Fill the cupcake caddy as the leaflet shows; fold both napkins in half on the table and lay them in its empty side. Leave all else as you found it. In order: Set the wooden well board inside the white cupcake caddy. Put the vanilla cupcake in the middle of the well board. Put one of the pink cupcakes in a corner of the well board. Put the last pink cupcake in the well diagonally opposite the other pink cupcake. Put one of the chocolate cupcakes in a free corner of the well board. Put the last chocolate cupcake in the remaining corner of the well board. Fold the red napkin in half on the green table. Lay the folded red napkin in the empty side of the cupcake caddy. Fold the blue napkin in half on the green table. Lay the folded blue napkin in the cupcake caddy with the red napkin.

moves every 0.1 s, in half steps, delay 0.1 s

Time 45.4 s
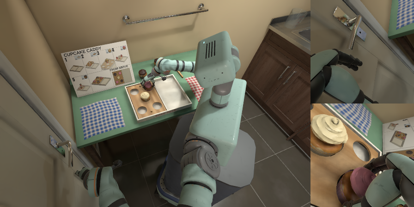C552 R492718459500600500401500488053t513506605i517573606m503573606e587686471 L444676294501600499591499459081t513510603i518411604m503410605e513626227

Rt500498500i500503500m500503500
R502498500t500494500i500506500m500506500
Rt500492500i500506500m500506500
Rt500494500
R502492500
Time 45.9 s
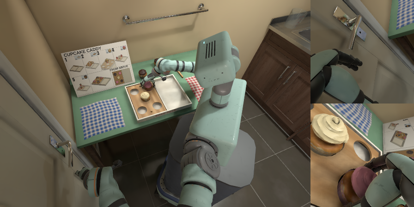C552 R492718459500600500401500488066t513500605i518579606m503580606e587686471 L444676294501600499591499459081t513510603i518411604m503410605e513626227

R502468500e493492505
R504440500t500494499i500504499m500504499
R507418509500504500500t500496500i500504500m500504500
R516412522500506500500i500503500
R534434546500514500500
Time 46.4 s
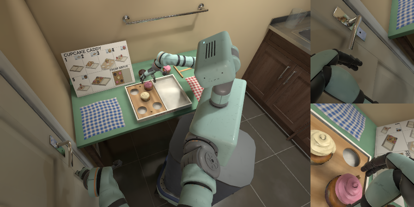C552 R494702462500600500400500491077t513495605i518584605m503584605e587677476 L444676294501600499591499459081t513510603i518411604m503410605e513626227

R549464569500522500500e551466511
R558484582500524500500e560480500
R560494584500524500500e561482496
R560498584500526498500e555484493
R560500584500526498500
